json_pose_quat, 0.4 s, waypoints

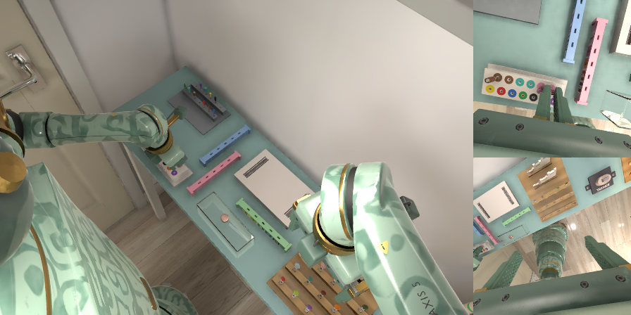R 397 -107 368, 0 0 -100, 0 -100 0, 110. L 322 323 60, 24 4 -97, 19 -98 1, 7. Base. Camera 211 -181 932, 25 43 -87, 88 -48 1
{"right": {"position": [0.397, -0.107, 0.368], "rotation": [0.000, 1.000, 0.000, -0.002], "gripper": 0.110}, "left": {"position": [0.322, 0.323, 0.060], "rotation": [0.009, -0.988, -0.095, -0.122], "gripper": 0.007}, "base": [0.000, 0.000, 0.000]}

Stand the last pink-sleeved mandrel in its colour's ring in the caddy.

{"right": {"position": [0.398, -0.107, 0.368]}, "left": {"gripper": 0.022}}
